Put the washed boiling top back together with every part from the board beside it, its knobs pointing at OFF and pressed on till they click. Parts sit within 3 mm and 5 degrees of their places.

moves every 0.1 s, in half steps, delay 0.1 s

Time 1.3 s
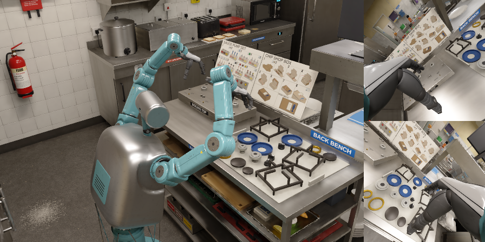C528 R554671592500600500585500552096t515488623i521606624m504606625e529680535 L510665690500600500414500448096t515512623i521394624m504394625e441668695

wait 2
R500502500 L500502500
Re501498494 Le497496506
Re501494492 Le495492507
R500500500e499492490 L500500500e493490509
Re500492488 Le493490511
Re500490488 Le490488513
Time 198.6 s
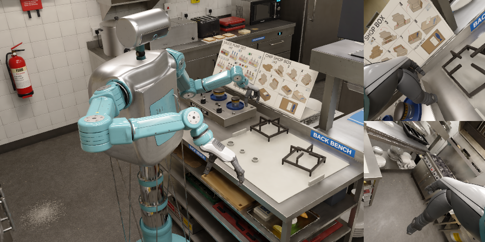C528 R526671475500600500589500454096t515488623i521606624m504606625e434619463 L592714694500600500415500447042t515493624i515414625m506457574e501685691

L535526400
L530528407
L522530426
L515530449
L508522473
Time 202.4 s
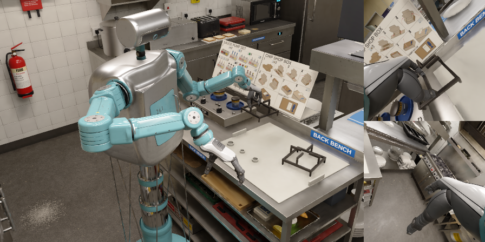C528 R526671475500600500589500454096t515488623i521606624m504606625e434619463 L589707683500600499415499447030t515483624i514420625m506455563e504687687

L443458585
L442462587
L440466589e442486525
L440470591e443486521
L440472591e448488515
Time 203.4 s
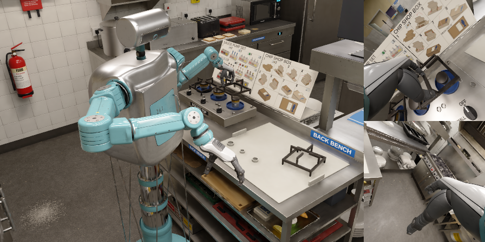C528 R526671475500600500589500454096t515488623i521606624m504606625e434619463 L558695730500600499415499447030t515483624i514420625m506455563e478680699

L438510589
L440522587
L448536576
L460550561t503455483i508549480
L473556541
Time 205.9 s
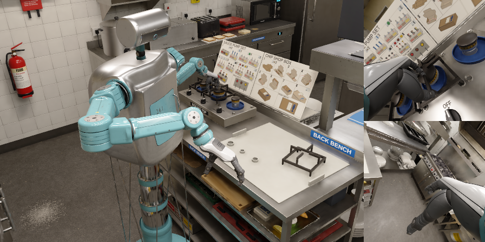C528 R526671475500600500589500454096t515488623i521606624m504606625e434619463 L540715756503600502418503444030t514483624i515420625m506455563e468683694

L500502498t501487498i501514498
L498500500t501500500i502499500
Lt501501500i502498500
L498498500t501501500i501498500
Lt500501500i500499500
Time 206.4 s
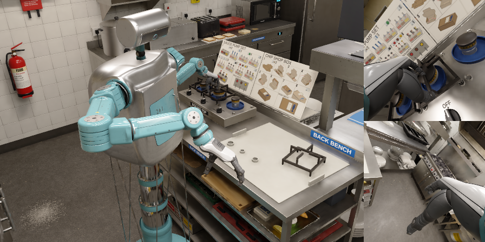C528 R526671475500600500589500454096t515488623i521606624m504606625e434619463 L540715756502600502417503444034t514486624i515418625m506455563e468683694

Lt501505500i500495500m500500502
Lt501508500i500492500m500501506
Lt501506500i500495500m500500506
Lt501502500i500499500m500500506
Li500503500m500500505
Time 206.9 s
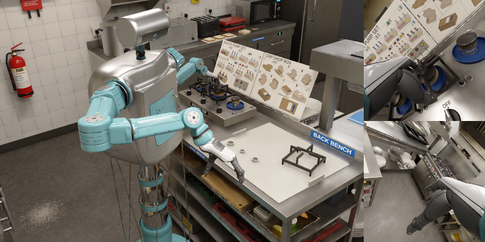C528 R526671475500600500589500454096t515488623i521606624m504606625e434619463 L540715756503600502418503443044t515493624i515411625m506456569e468683694

Lt500499500i500504500m500501504
L500502500m500500503
hold
Lm500500501
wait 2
L500482502
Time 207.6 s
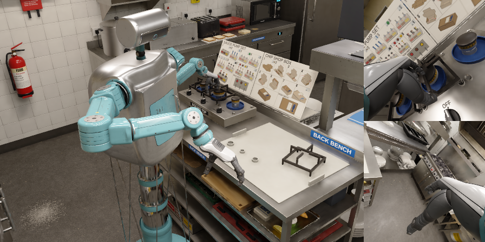C528 R526671475500600500589500454096t515488623i521606624m504606625e434619463 L540715756503600502418503444041t515492624i515415625m506456574e468683694

L504464497t500501500i500499500
L523458477500508500500
L547464452500514500500
L565476432498520504500
L577488421497524506500
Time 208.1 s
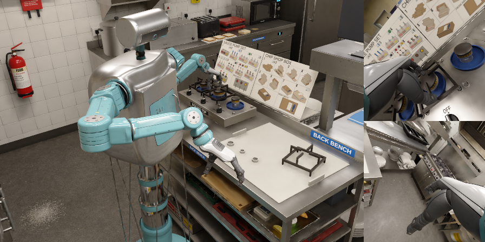C528 R526671475500600500589500454096t515488623i521606624m504606625e434619463 L545708751503600502415503448042t515492624i515414625m506456574e469682696

L580496416498526504500
L576500413498526502500
L572502413500526500500
L572504413500526500500
L570506410498526500500
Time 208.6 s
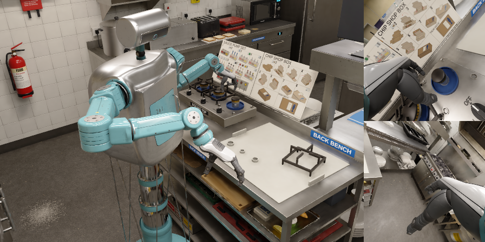C528 R526671475500600500589500454096t515488623i521606624m504606625e434619463 L564707729500600501405500468042t515492624i515414625m506456574e479682697

L568506408498526500500
L567508406498526498500
L565508406498526498500
L563508405500526500500
L561510405500526500500
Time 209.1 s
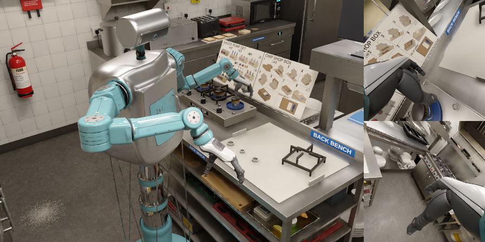C528 R526671475500600500589500454096t515488623i521606624m504606625e434619463 L582708705500600500400500492042t515492624i515414625m506456574e491683696

L559512405498526500500
L557512403498526500500
L555510400500526500500
L553510400500526498500
L552512398498526498500
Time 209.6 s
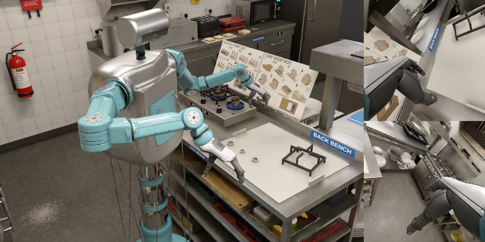C528 R526671475500600500589500454096t515488623i521606624m504606625e434619463 L598711679499600501401499515042t515492624i515414625m506456574e506682693

L550514398498526500500
L548514397498526500500
L546514397498526498500
L544514395498526498500
L542514395500524500500
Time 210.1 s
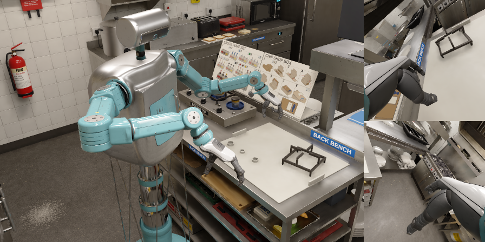C528 R526671475500600500589500454096t515488623i521606624m504606625e434619463 L611715652500600500408499538042t515492624i515414625m506456574e522681682

L538514394500524500500
L536516392498526500500
L534518392498526500500
L534518393498524498500
L529518401500522498500
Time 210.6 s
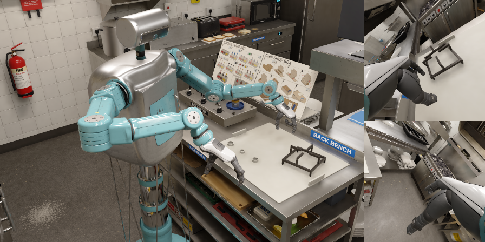C528 R526671475500600500589500454096t515488623i521606624m504606625e434619463 L622720621499600500420499561042t515492624i515414625m506456574e539678659

L523518412500520500500
L517518434500516500500
L512514455498510498500
L507510479
L501504494500502500500
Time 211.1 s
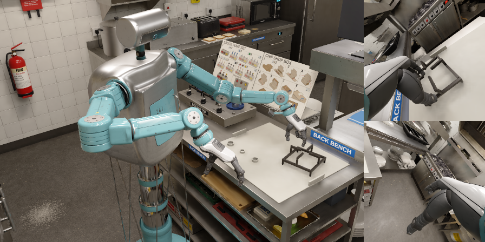C528 R526671475500600500589500454096t515488623i521606624m504606625e434619463 L627724603500600500430500571042t515492624i515414625m506456574e545673646

L500500500
hold
hold
L500512500500498500500
L500522502
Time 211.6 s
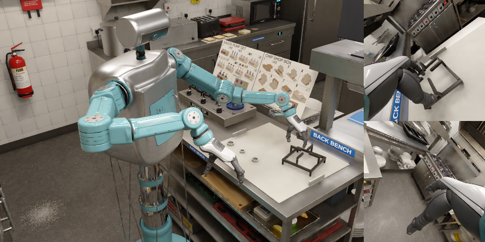C528 R526671475500600500589500454096t515488623i521606624m504606625e434619463 L627725602500600500430500571042t515492624i515414625m506456574e545672645

L500528500
L500526500t500497500i500504500
L500520500t500491500i500509500
L500514500t500488500i500513500
L502506500t500489500i500508500
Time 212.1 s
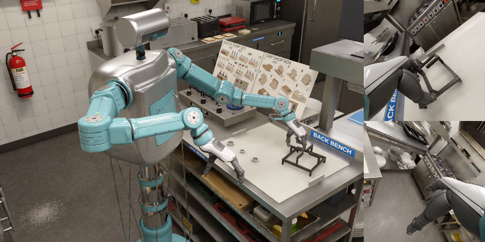C528 R526671475500600500589500454096t515488623i521606624m504606625e434619463 L627731602500600500430500571034t515487624i515419625m506456574e545672643

Lt501494500i501507500
Lt502476496i503525495m500500497
L500504502500500500500t504460487i505541486
Lt505454483i506545482m500500497
L496504499500500500500t504453483i503547481m500500497
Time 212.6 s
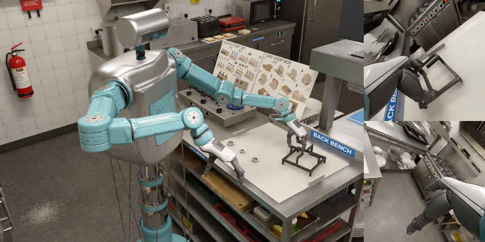C528 R526671475500600500589500454096t515488623i521606624m504606625e434619463 L628731603500600500429500571030t517484624i520421626m506456572e545672643

Lt503454483m500500497
L498502500m500500497
Lm500500497
hold
Lm500500497
L498494504
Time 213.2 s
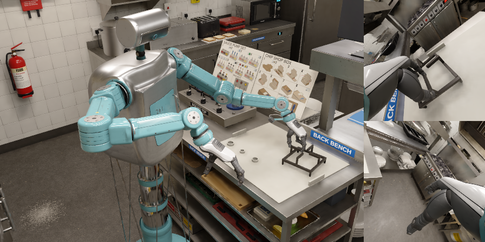C528 R526671475500600500589500454096t515488623i521606624m504606625e434619463 L627731602500600500430500571030t515484624i517421625m506456567e545672643

L495478509500498500500t506455483m500500497
L487462524500492500500
L475448549498484498500
L463438570498476498500m500499499
L455440585498472498500e449536582
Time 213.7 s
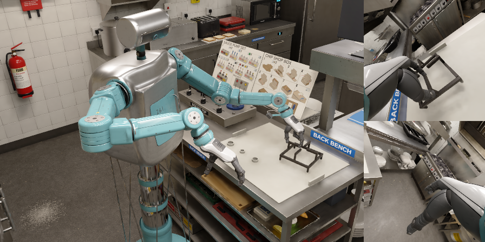C528 R526671475500600500589500454096t515488623i521606624m504606625e434619463 L623724610500600500424500565030t515483624i517421626m506456563e539679656

L450446590498470500500e445528580
L450452592498470500500
L449454594498470498500
L449458596498470498500
L447460596500468498500
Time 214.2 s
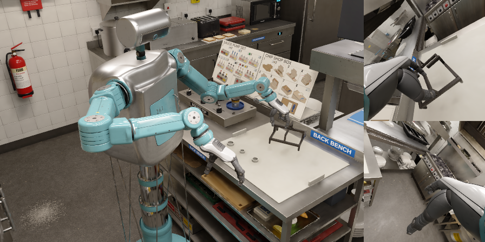C528 R526671475500600500589500454096t515488623i521606624m504606625e434619463 L611713631500600500410500545030t516483624i517421626m506455563e528683672

L447462596500468498500
L447464596500468498500
L449466598500468500500
L449468598500468498500
L447470600500468498500
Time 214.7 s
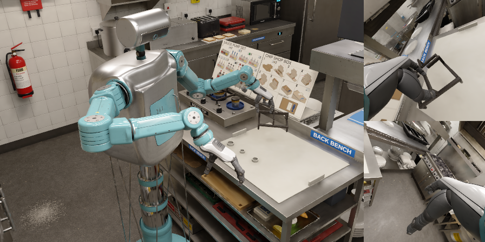C528 R526671475500600500589500454096t515488623i521606624m504606625e434619463 L597705657499600500401499517030t516483624i517421626m506455563e512683687

L447472600500468498500
L447474600500468498500
L445478600500468498500
L444482602500466498500
L446486602500466498500
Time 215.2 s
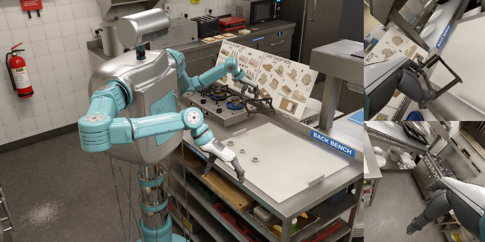C528 R526671475500600500589500454096t515488623i521606624m504606625e434619463 L583699683500600500401500488030t516483624i517421626m506455563e497684694

L446492602500466498500t507455483
L445500600502468498500
L445510600502468498500
L450524592502470498500
L458540577502474498500
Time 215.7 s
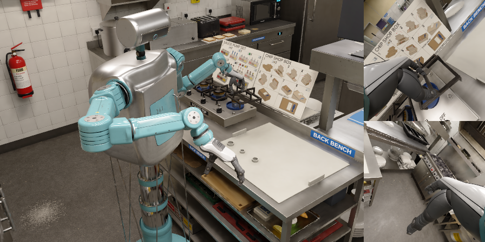C528 R526671475500600500589500454096t515488623i521606624m504606625e434619463 L567699712500600500410500457030t519483625i517421626m506455563e481686693

L469548552502482500500
L482546528502490498500t502455483
L495532509
L500512502
L500498500
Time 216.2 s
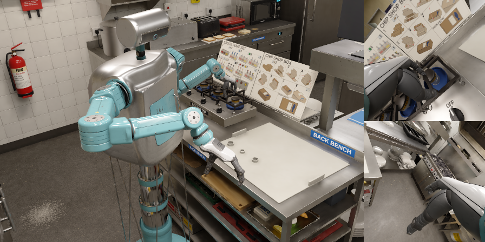C528 R526671475500600500589500454096t515488623i521606624m504606625e434619463 L562711722500600500415500447030t520483625i516421626m506455563e477688690

hold
hold
hold
Lt501455483
L500494498
